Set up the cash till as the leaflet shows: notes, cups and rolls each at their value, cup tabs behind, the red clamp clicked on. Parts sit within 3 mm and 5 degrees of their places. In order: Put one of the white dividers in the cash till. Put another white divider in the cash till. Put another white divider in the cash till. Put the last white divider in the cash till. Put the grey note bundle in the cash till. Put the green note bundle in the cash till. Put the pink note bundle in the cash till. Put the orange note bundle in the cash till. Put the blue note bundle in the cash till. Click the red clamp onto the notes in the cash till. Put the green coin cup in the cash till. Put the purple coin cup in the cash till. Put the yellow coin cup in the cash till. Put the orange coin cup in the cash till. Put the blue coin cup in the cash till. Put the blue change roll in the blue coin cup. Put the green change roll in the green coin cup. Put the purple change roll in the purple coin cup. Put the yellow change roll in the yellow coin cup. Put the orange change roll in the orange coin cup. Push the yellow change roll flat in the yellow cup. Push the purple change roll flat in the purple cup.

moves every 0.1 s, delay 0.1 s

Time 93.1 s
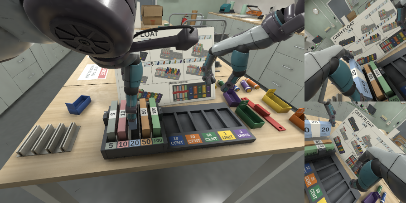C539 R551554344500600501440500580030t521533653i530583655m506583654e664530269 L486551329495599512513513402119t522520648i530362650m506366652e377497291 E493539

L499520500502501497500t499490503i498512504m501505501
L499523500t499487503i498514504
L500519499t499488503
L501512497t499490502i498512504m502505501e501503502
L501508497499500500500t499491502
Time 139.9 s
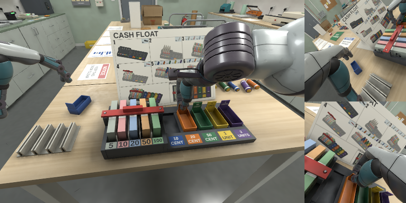C539 R528576346499600503493497600000t521547653i530565655m506567654e645525298 L423554330499600500461500408119t521528644i530355644m506356646e333525227 E493539

Ri500501500 L500505505500498500500t500491505i500510507m500510506
Rt500500499i500504500m500501499 L501506507500498500500i500511507m500511506
R500500500t500500499i500507501m500502500 L501506508500498500500t500495503i500511505m500511503
R500498500t500496500i500509500m500505500 L501506508500498500500t500495503i500511504m500511502
R500497500t500494500i500515499m500506500 L501506508500497500500t500493503i500511501m500511500
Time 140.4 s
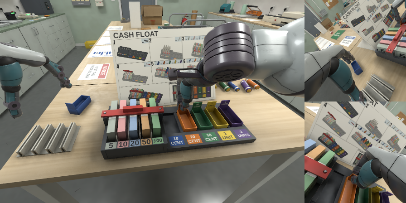C539 R528576346499600503493497600003t522545653i529567656m506569654e645525298 L423556333499600500464499407119t521517650i530371654m506373654e333526229 E493539

R502493500500499500500i500510497 L501506507500497500500t500491503i500509501m500511500
R506487499500496500500t500499501i500503499 L500506508500498500500t500490502i500508500m500511500
R515478499499489500500t500501500 L501507508500498500500t500491501i500508500m500510500
R528469498499481500500 L501507507501497500500t500491500i500510500m500510500
R538464498499475500500t500501500 L502506507501497500500t500491500i500510500m500511500
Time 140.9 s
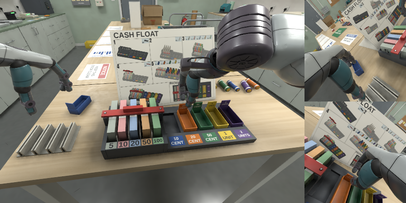C539 R532569345500600502481498598015t521540653i529576655m506575654e649524293 L423560337499600499469499405094t521503654i530387655m506390655e335526233 E493539

R544464497498471500500e535504444 L502505507500498500500t500491500i500510500m500511500
R540471498498473500500e528504452 L501507508500498500500t500491500i500511500m500511500
R530480500499480501500 L499508509500497500500t500491500i500511500m499511500
R517489500499488500500 L499507509t500491500i500511500m499511500
R507496500499495500500 L500507508500498501500t500491500i500510500m500511500
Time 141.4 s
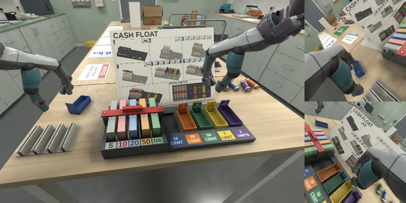C539 R551554344500600501442499581014t521541653i529575655m506575654e664526269 L423564342500600500473500404063t521489654i530404655m506408655e335526236 E493539

L501507508500497501500t500491500i500510500m500510500
L501507508500497500500t500490500i500511500m500510500
R500501500500500500500 L501507508t500490500m500505500e502497505
L500507507501498500500t500489500i500507500m500504500
R500500500 L500507507501497500500t500489500i500505500
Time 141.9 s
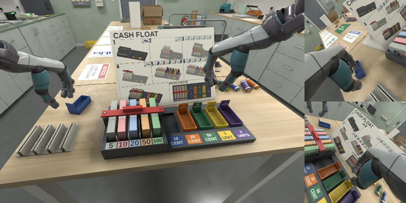C539 R552554344500600500439500580014t521541653i529575655m506575654e665527268 L424568346499600499477499403033t521474654i529420655m506422655e336526240 E493539

L501508506500498500500t500489500
L501508505500499500500t500493499
L500508505500499500500t500497499i500502499m500501499
L500507503500499500500t500497500i500500499
L500505502500499500500t500498500
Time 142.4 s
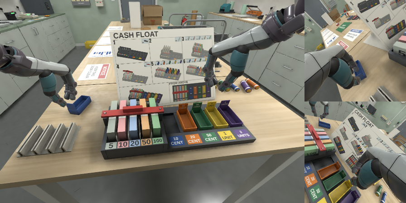C539 R552554344500600500440500580014t521541653i529575655m506575654e665527268 L424572349499600499480499402018t521462653i529425654m506424654e337527242 E493539

L500503501i500499500
Lm500499501
hold
hold
L501505500
L501511501
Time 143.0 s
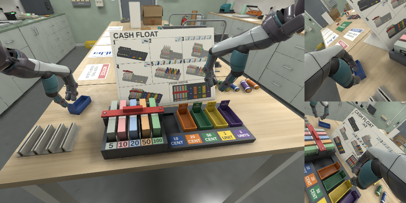C539 R552554344500600500440500580014t521541653i529575655m506575654e665527268 L424573349499600500481499402016t522460653i529424654m506423655e337527243 E493539

L500514501
L500513500
hold
L500502500
hold
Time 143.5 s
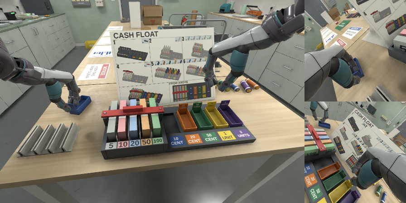C539 R552554344500600500440500580014t521541653i529575655m506575654e665527268 L424578349499600500481499402016t522460653i529424654m506423655e337529243 E493539

L500500500
Lt500498500m500502500
Lt500495500i500504501m500506500
hold
Lt500495500i500505500m500506500
Lt500496500i500507500m500506500
Lt500496500i500507500m500506500
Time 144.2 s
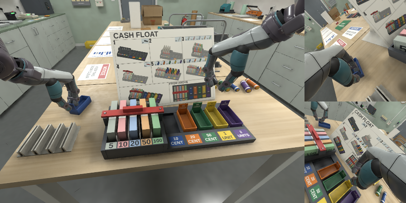C539 R552554344500600500440500580014t521541653i529575655m506575654e665527268 L424578349499600500481499402006t522455653i529428655m506429655e337529243 E493539

L500499500t500495500i500506500
L500495500t500496498i500503498m500501498
L500490500t501489496i500507497m501503498
L500481500500502500500t501483493i500510495m501505497
L500473499500505500500i500511495e501490497
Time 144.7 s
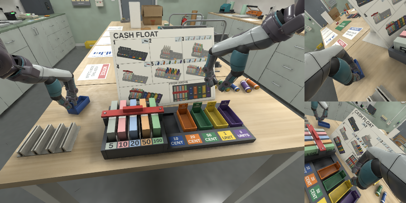C539 R552554344500600500440500580014t521541653i529575655m506575654e665527268 L424577349499600500481499402000t522453653i530433655m506433655e337529243 E493539

L500467496500513500500t501484494i499512495m500507497
L501466494500521499500
L505468493499529498500
L512469493499536498500
L521470495499540497500e508493520
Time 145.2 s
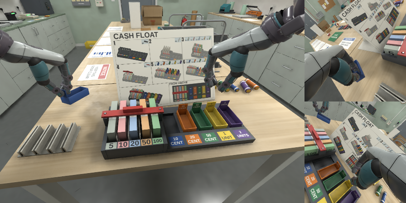C539 R552555344500600500440500580014t521541653i529575655m506575654e665527268 L425560347500600500453500412000t522451652i529433654m506434655e337525242 E493539

L529471496498541497500e513489532
L538472497497541498500
L545473498497541498500
L551478500497541498500
L556482501497540499500e543491567
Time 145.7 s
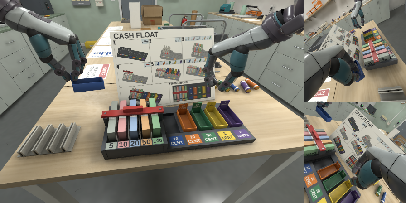C539 R552554344500600500440500580014t521541653i529575655m506575654e665527268 L442544344502600496405501468000t522451652i529433654m506434655e345521260 E493539

L561486501497540500500e551491569
L563490501497541500500e559493568
L564496501496540500500e565494566
L564501501496539500500e571498561
L563505501497539501500e577499556
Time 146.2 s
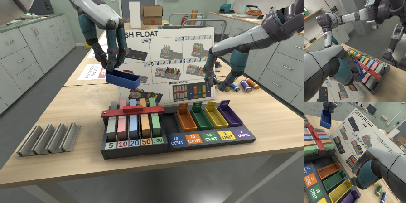C539 R552554344500600500440500580014t521541653i529575655m506575654e665526268 L473537344499600491409502541000t522451652i529433654m506434655e372517295 E493539

L562507501498539501500e582500550
L560511500499538501500e582503542
L556515500499537502500e580503533
L546526499499532502500e565496521
L535538499500525502500e547501513
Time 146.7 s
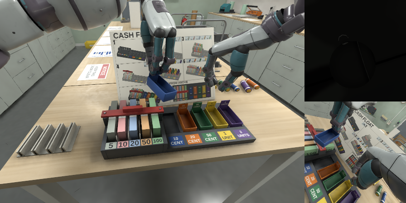C539 R552554344500600500440500580014t521541653i529575655m506575654e664526268 L505541345491599491457505590000t522451652i529433654m506434655e413518319 E493539

L521545499500517501500e529506508
L512548499500510500500e514505504
L506537500501505500500e507502502
L503525499501503500500
L501511500
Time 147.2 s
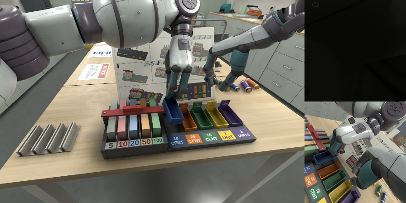C539 R552554344500600500440500580014t521541653i529575655m506575654e665526268 L516563344487599493485505599000t522451652i529433654m506434655e428519323 E493539

L500504500
hold
hold
L499504500500502499500
L499508500499504499500
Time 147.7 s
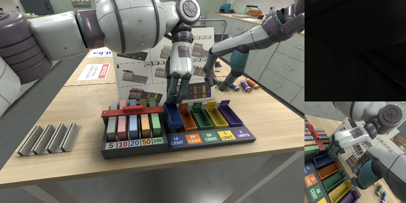C539 R552554344500600500440500580014t521541653i529575655m506575654e665527268 L516566345487599494487504599000t522451652i529433654m506434655e428521323 E493539

L499511500499503499500
L500511500
L501507499
L501503498500500499500
L498503498500501494500e488505498
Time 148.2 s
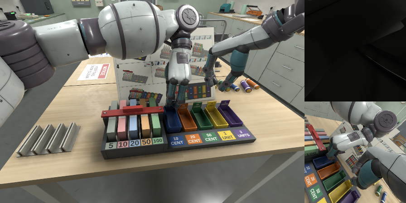C539 R552554344500600500440500580014t521541653i529575655m506575654e665527268 L516571344489599494490505599000t522451652i529433654m506434655e428525323 E493539

L493507500499501489500
L492512503496501489500
L494514506493500493500e494518500
L499510504495500497500
hold
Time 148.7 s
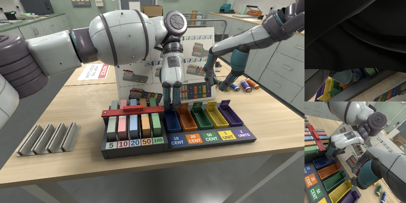C539 R552554344500600500440500580014t521541653i529575655m506575654e665526268 L515575345503599488493512599000t522451652i529433654m506434655e422531323 E493539

hold
hold
R506498507500502500500t500498500i500502500m500502500 L500501500t501488496i500508497m500505497
R514496515500504500500t500494500i500505500m500506500 Lt500496499i500503499m500502499
R524493526500507500500t500491500i500508500m500509500 Lt500501500i500499500m500499500
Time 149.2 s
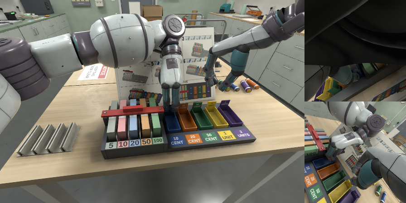C539 R553554345500600500440500580015t521541653i529576655m506575654e665527268 L515576345503599487493513599000t522451652i529433654m505434654e422532323 E493539

R533490535500509500500t500490500i500510500m500510500 L500500500
R540487542500511500500t500489500i500511500m500511501 L500500501t500501500i500499500m500499500
R543488546500512500500t500489500i500511500m500511501e498497503 L500499501m500499500
R542494546500513500500t500489500i500511500m500511500e498497504 L500498500t500503500i500497500m500497500
R541503543501512499500t500489500i500511500m500511500e498499504 L500496500t500507500i500494500m500492500
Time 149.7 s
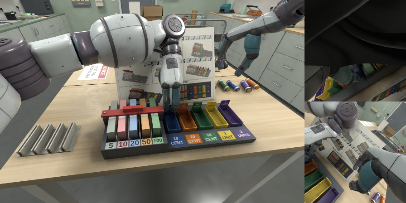C539 R568549362499600500453500588041t521527653i530589655m506589655e665527268 L515576345503599487493513599002t521453653i529431655m505432655e422532323 E493539

R537519539501511499500t500489500i500511500m500511500 L499492500m500493500
R534533536501510499500t500488500i500511500m500511500 L498487500500499500500t500503500m500496500
R531545533501509499500t500488500i500510500m500510500 L494477499500497500500i501499500e492487497
R529550532501508499500t500489500i500510500m500510500 L487469498500494500500e485482495
R526548529501508499500 L475465496501489500500e467481488
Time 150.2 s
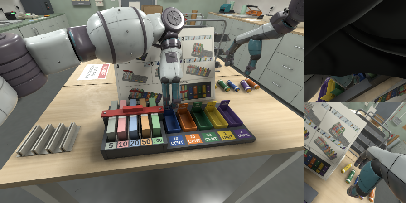C539 R590560385499600499474501596080t521508653i530609655m506609655e664529270 L513570345503599487491513599014t521459653i529425655m505424655e421529322 E493539

R523543525501507499500 L463467493501484501500e453484482
R517532519502505499500 L450473491501478501500e439486474
R511521512502504500500 L443483490501475501500e429492465
R505510505501502500500 L439489489501473501500e428496459
L438493488501473501500e429497452
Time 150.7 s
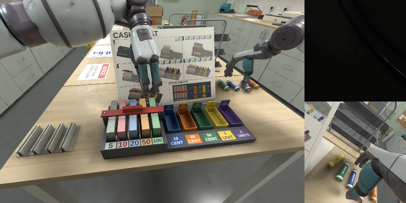C539 R601580397499600500484500599094t521501653i530615655m506615655e663533272 L492555342505600492459509591014t521459653i530425655m505424655e394520311 E493539

R500501500 L438497488501472501500e432501447
L439499489501472501500e437503443
L439501489501473502500e443502441
L439500490501473502500e450502439
L439500489500472502500e455505437
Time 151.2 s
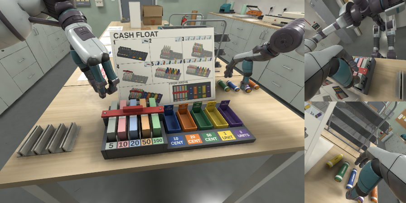C539 R601580397499600500485500599094t521501653i530615655m506615655e663534272 L460553336504600498419505559014t521459653i530425655m505425655e359520282 E493539

L440500489500473502500e462505438
L444501490500475503500e469507443
L452500492500478503500e477508452
L465500495501484502500e485504464
L478500497500490501500e491503477
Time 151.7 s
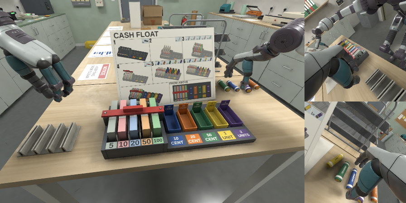C539 R601580398499600500485500599094t521501653i530615655m506615655e663534272 L429553331501600500401501515014t521459653i530425655m505425655e340523251 E493539

L490500498e496500489
L497500500500499501500
hold
L500500500500500500500
R500501500
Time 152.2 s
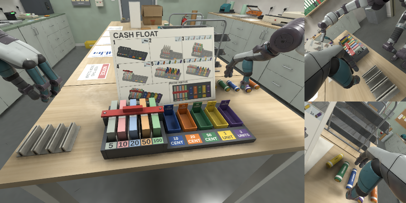C539 R601580397499600500485500599094t521501653i530615655m506615655e663534272 L423553330499600500400499505014t521459653i530425655m505425655e338524245 E493539

R499506500
R500512500
R500515500
R500513500
R500507500
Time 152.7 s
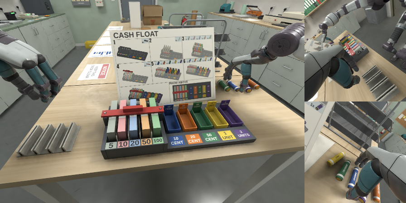C539 R601585397500600500485500599094t521501653i530615655m506615655e663535272 L423553330500600500400500505014t521459653i530425655m505425655e338524245 E493539

hold
R500500500
hold
Rt500501500i500499500m500499500
Rt500504500i500495500m500495500
hold
Rt500504500i500495500m500495500
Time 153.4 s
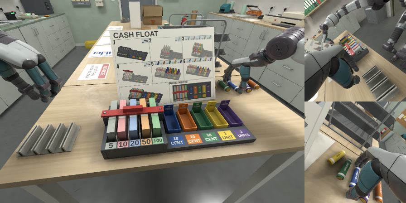C539 R601587397500600500485500599089t521503653i530612655m506612655e663535272 L423553330500600500400500505014t521459653i530425655m505424655e338524245 E493539

Rt500504500i500495500m500495500
Rt500504500i500495500m500495500
Rt500504500i500495500m500495500
Rt500504500i500501500m500495500
Rt500502500i500499500m500499500
Rt500509500i500494500m500498499
